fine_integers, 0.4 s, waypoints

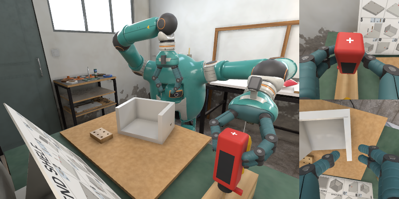R 483 79 227, 0 1 -100, 6 100 1, 36, tips 0 -27 145, 12 26 146, -12 26 147. L 777 296 197, 79 -34 -50, -39 -92 0, 35, tips 0 26 145, 12 -27 146, -12 -27 146. Base. Camera 1069 255 391, -87 -38 -32, -39 92 -3
48284,7947,22731,-928,-31354,-87,3581,0,-2715,14514,1152,2575,14646,-1152,2578,14654,77725,29581,19743,25116,-5109,14407,3541,0,2596,14462,1152,-2653,14586,-1152,-2659,14587,0,0,0

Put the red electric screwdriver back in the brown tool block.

48268,7916,22749,-931,-31356,-87,3593,0,-2786,14531,1151,2541,14652,-1151,2593,14640,77668,29549,18682,25112,-5130,14417,971,0,1744,14212,1151,-1903,14386,-1152,-1911,14387,4,-14,-3
